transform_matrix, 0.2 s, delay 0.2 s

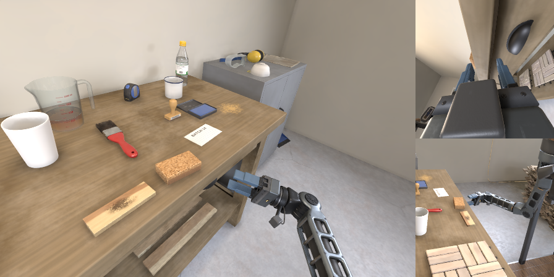R 642 -346 114, 89 43 17, 26 -15 -95, 53. Camera 456 82 562, 48 -67 -56, -76 -64 10
matrix: 0.385 0.256 0.886 0.642 -0.889 -0.154 0.431 -0.346 0.247 -0.954 0.169 0.114; gripper: 0.053

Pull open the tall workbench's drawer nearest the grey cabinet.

matrix: 0.174 0.360 0.917 0.653 -0.978 -0.044 0.203 -0.351 0.113 -0.932 0.344 0.053
